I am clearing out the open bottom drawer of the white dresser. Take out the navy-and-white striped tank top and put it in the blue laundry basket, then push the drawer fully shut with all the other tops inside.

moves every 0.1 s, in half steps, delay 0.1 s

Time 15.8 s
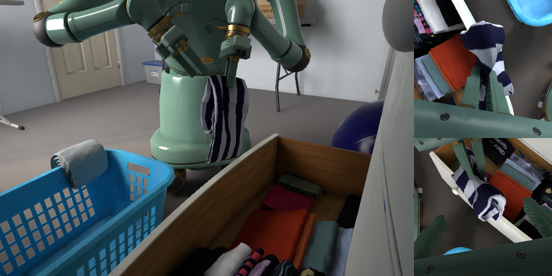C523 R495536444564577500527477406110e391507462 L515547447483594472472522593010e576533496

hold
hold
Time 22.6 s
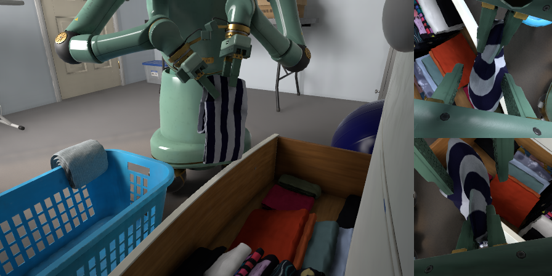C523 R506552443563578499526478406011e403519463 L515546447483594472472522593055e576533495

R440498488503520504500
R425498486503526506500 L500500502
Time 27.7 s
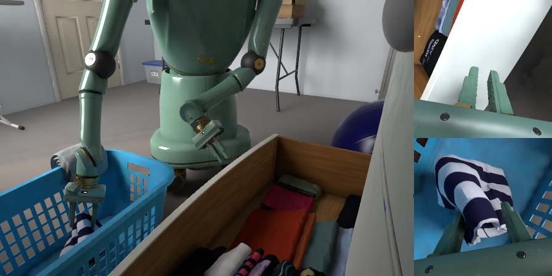C523 R402649426485595472404480483062e418533473 L516612461553563443432572516001e543540517

R503462504500500500540
R505448507500500500519
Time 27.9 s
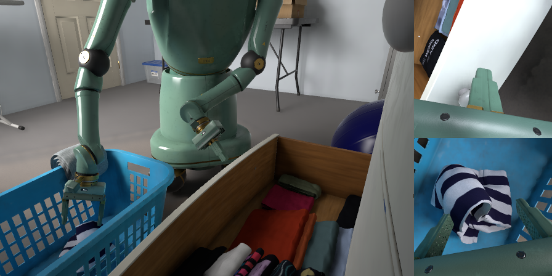C523 R402646426484595472404479484102e412531476 L516612461553563443432572516000e543540517

R506428511
R506412513
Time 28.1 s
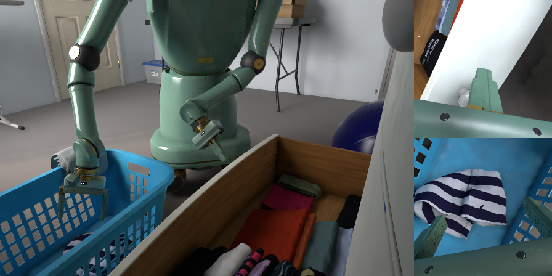C523 R403641427484595472404479484110e404528479 L516612461553563443432572516000e543539517

R506402515
R508398517
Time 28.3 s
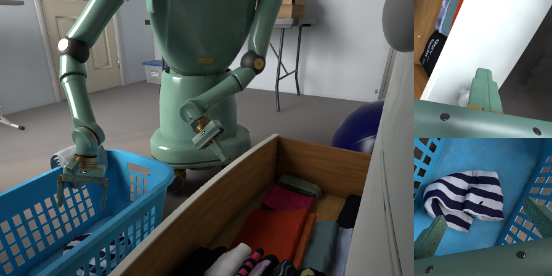C523 R403631428484595472404479484110e395523483 L516612461553563443432572516000e543539517

R508394517e431428511
R508396517e438424502
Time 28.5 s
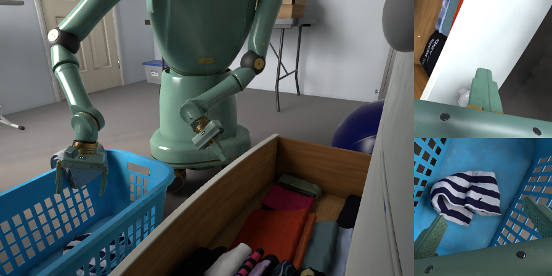C523 R404620430484595472404479484110e387517486 L516612461553563443432572516000e543539517

R508404515
R508418513
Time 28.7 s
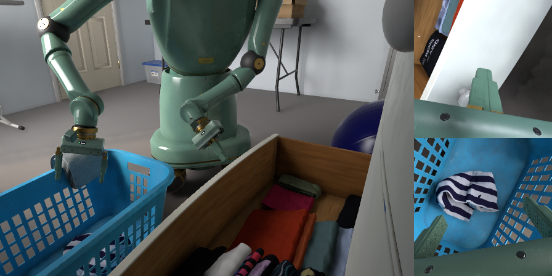C523 R405609432484595472404479484110e380509487 L516612461553563443432572516000e543539517

R505436509
R503452508
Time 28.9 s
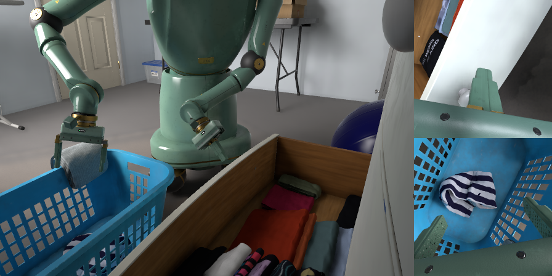C523 R406601433484595472404479484110e376503487 L516612461553563443432572516000e543540517

R501472506500500500500
hold
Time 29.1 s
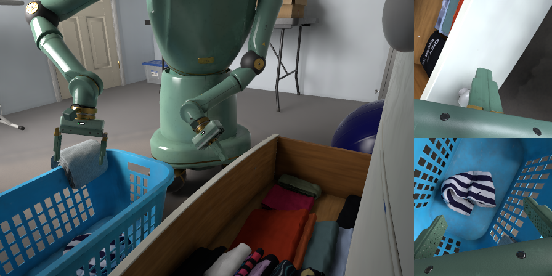C523 R406597434485595472404479484110e374498486 L516612461553563443432572516000e543540517

hold
hold
hold
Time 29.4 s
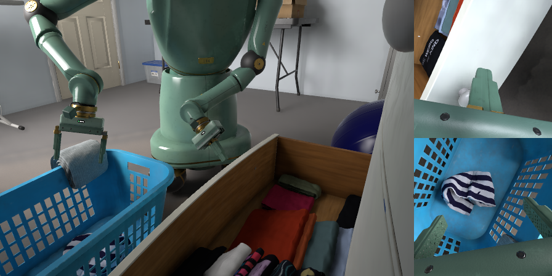C523 R406596434484595472404479484110e373497486 L516612461553563443432572516000e543540517

hold
L513498492e515500490
L528498484502500500500
L538500479
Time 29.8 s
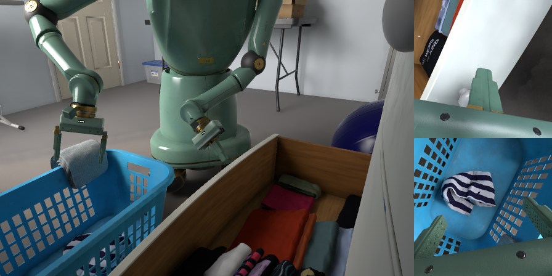C523 R406596434484595472404479484110e373497486 L517612461553563443432572516000e544540516

L538500479
L534498479
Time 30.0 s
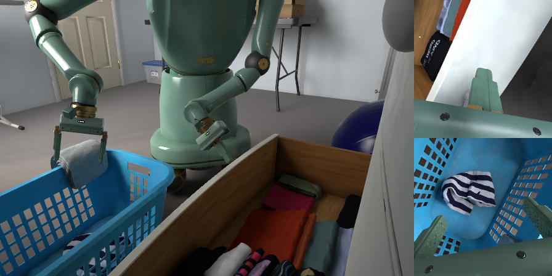C523 R406596434484595472404479484110e374497486 L521612459553563444432572517000e548540515

L528498482
L526500484
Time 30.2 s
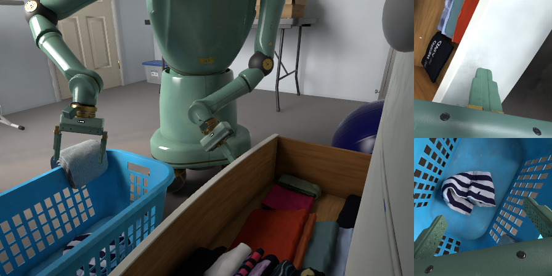C523 R406596434484595472404479484110e374497486 L524612456553564444432571517000e551540514

L522500487
L530500482
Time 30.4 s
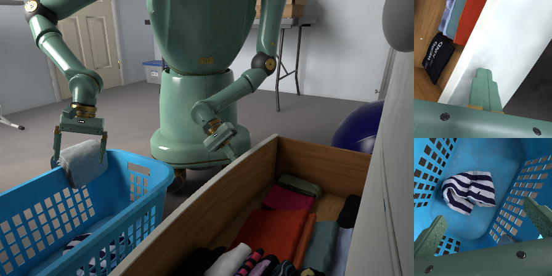C523 R406596434484595472404479484110e373497486 L526612455552564444432571517000e553540514

L539500477
L550500469
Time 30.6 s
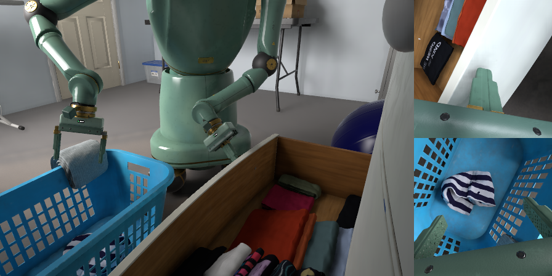C523 R406596434484595472404479484110e373497486 L526612455551565444431570519000e554541514

L563500461
L573500456
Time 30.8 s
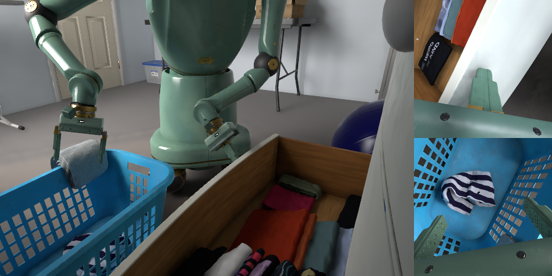C523 R406596434485595472404479484110e373497486 L527612455550566444430569520000e556541513

L578500453
L582500451e542492468
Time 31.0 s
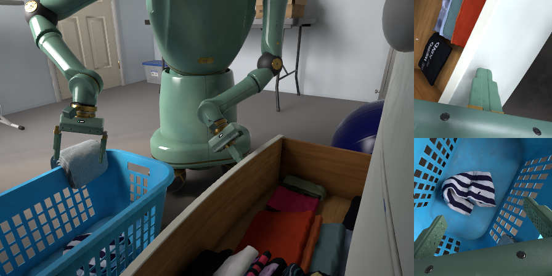C523 R406596434485595472404479484110e373498486 L531612452550566444430569520000e559541512

R498500502 L586500446
L593502443
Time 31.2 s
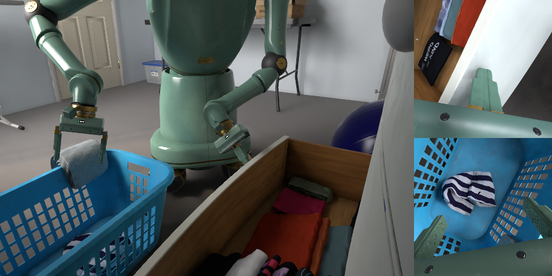C523 R406596434485595472404479484110e374498486 L536612449550566444430569520000e563540511

L599502438
L601502438
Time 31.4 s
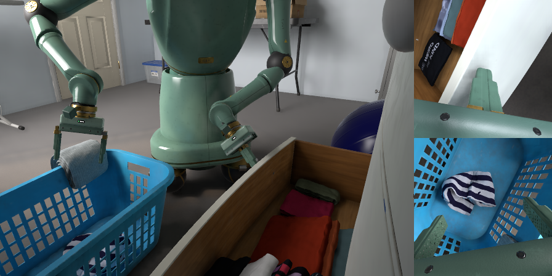C523 R406596434485595472404479484110e374497486 L542612445550566444431569520000e567539509

L601502438
L601502438
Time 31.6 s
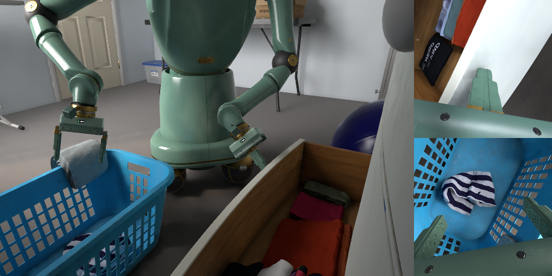C523 R406596434485595472404479484110e374497486 L549612441550565443431570519000e572538507

R502500500 L601502438e539478462
L601502438e537476461
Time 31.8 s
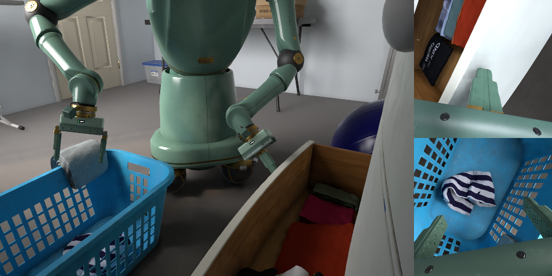C523 R406596434485595472404479484110e374497486 L555612437550565443431570519000e576537505

L599502438e531478463
L599502438e528478466
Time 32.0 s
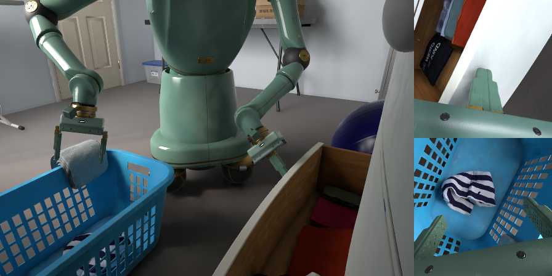C523 R406596434485595472404479484110e374498486 L562612433550565443431570519000e580535502

L599502438e523478465
L599504438e519476463
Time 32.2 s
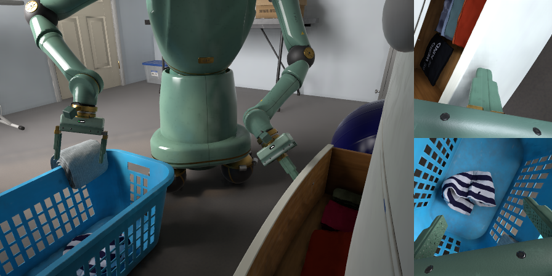C523 R406596434485595472404479484110e374498486 L569612428551565443431570519000e583533499

L597504439
L595504441
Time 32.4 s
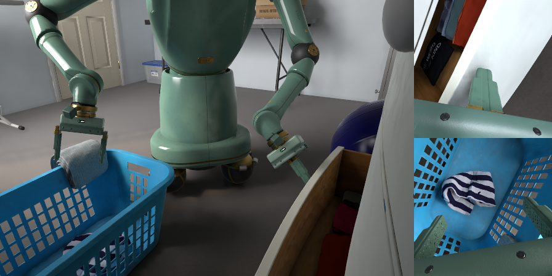C523 R406596434485595472404479484110e374498486 L577612424551565443431570518000e585531497

L593504441
L589504444
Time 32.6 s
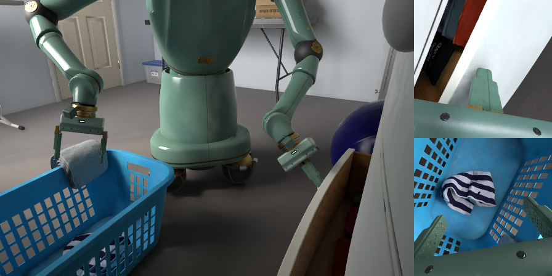C523 R406596434485595472404479484110e374498486 L584612419552564443432571518000e587529494

L584504446
L571504454
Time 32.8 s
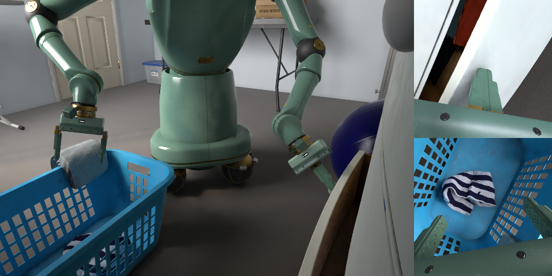C523 R406596434485595472404479484110e374498486 L590612415552564443432571518000e587527492

L559504462
L548504467
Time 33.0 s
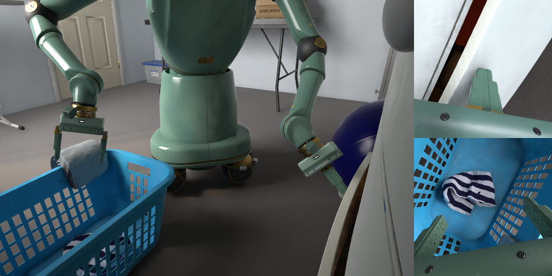C523 R406596434485595472404479484110e374498486 L596612412552564443432571517000e587526490

L543504472
L537504475
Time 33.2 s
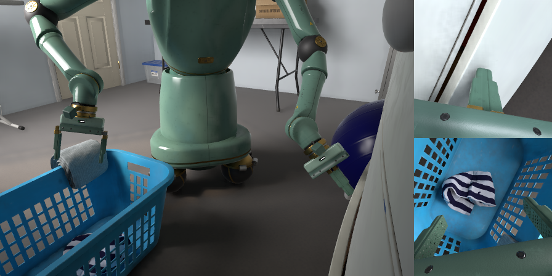C523 R406596434485595472404479484110e374498486 L599612410552564443432571517000e587525489

L531504478
hold
